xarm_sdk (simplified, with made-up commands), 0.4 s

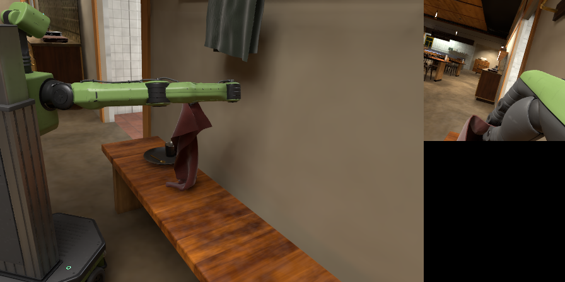R 330 -577 462, 17 63 -75, 67 49 56, 0, tips 16 41 125, 22 51 126, 4 49 125, -12 47 122. Camera -913 -887 796, 92 15 -37, 19 -98 7
arm.set_servo_cartesian([329.9, -577.4, 462.4, 143.3, -19.8, 140.5])
arm.set_gripper_position(0)
arm.move_thumb(16.3, 41.1, 125.0)
arm.move_index(22.3, 51.1, 125.9)
arm.move_middle(4.2, 48.9, 125.3)
arm.move_ring(-12.2, 46.7, 121.9)

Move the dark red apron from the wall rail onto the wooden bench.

arm.set_servo_cartesian([285.5, -631.8, 400.2, 151.3, -20.4, 126.3])
arm.move_thumb(18.7, 72.3, 110.6)
arm.move_index(19.2, 30.9, 116.8)
arm.move_middle(4.8, 41.2, 121.1)
arm.move_ring(-12.2, 47.4, 121.9)
